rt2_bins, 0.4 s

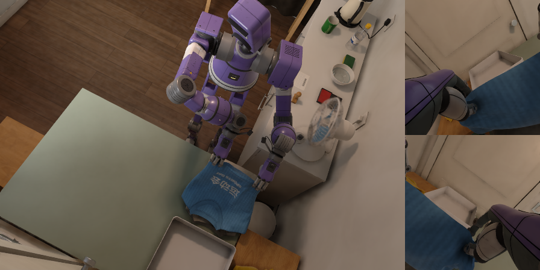R 482 50 1026, 29 -4 -96, 95 -15 29, 1, tips 19 41 123, 27 58 125, 3 57 127, -13 52 122. L 514 245 1025, 29 -5 -96, -95 15 -29, 3, tips 16 -54 121, 21 -72 125, 5 -71 125, -12 -68 121. Base. Camera 1031 -108 2426, -42 3 -91, -28 95 16

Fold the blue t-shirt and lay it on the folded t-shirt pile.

0 144 123 166 125 113 128 254 128 128 128 128 128 128 128 128 128 128 128 128 144 123 167 126 112 128 255 128 128 128 128 128 128 128 128 128 128 128 128 128 128 128
